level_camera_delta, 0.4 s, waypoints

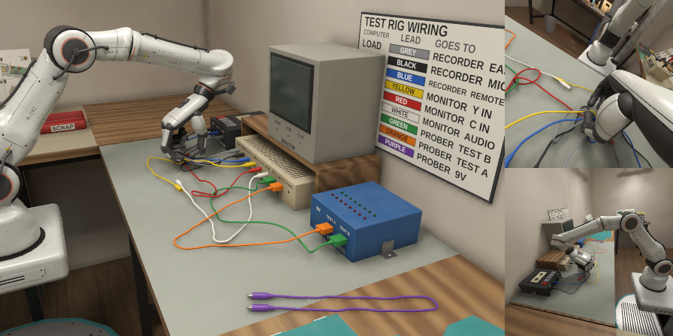R -194 489 1168, 6 99 -12, -89 0 -45, 2, tips 25 49 155, 25 84 156, 9 62 105, -14 57 94, -30 56 84. Base. Camera 519, 0 40 92, 100 0 0

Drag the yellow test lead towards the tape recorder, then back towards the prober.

R514491461500502500501t500501499i500500500m500500500r500500500l500500500 B500500500
